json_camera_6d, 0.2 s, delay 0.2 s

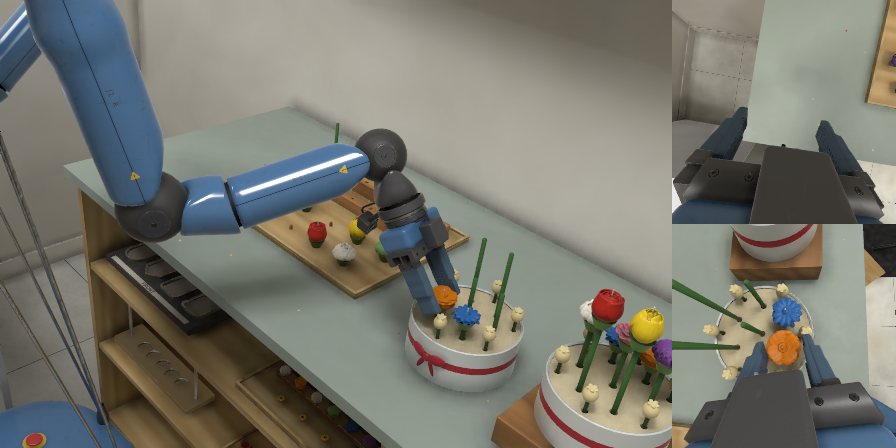R 150 106 1060, 39 91 16, -58 38 -72, 49. L -421 -275 1441, 19 64 75, 68 46 -57, 94. Base. Camera 739, 8 -85 -52
{"right": {"position": [0.150, 0.106, 1.060], "rotation": [0.711, -0.193, -0.676, -0.582, 0.377, -0.720], "gripper": 0.049}, "left": {"position": [-0.421, -0.275, 1.441], "rotation": [0.707, -0.617, 0.347, 0.681, 0.461, -0.568], "gripper": 0.094}, "base": [0.000, 0.000, 0.000]}

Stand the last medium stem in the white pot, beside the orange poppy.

{"right": {"position": [0.151, 0.095, 1.054], "rotation": [0.711, -0.193, -0.676, -0.582, 0.377, -0.720], "gripper": 0.048}, "left": {"position": [-0.421, -0.275, 1.441], "rotation": [0.707, -0.617, 0.347, 0.682, 0.461, -0.568], "gripper": 0.094}, "base": [0.000, 0.000, 0.000]}
